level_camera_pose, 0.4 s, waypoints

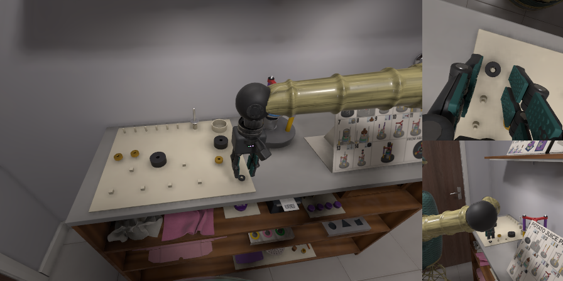R 100 458 394, 0 100 0, -99 0 -12, 36. Base. Head -3 41. Camera 525, 0 66 75, 100 0 0
R525614349500600500401500488036 B500500500 E500500

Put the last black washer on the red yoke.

R525624349500600500401500488036
